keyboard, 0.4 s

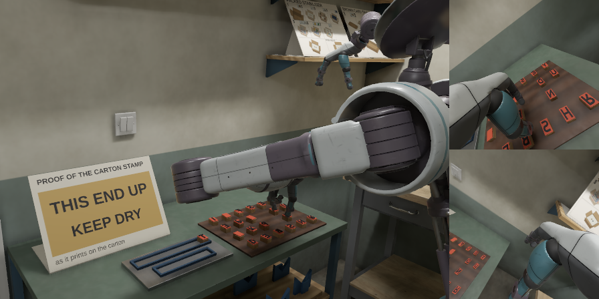R 443 132 1560, 0 100 0, -66 0 75, 119, tips 21 -14 152, 30 130 154, 6 130 155. L 236 588 1342, 0 100 0, 61 0 -79, 29, tips 21 -24 154, 22 -92 155, 9 -54 93. Base. Camera 1500, 1 26 96, 100 -4 0

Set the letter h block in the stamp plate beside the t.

L> d67 f27 w29 e2
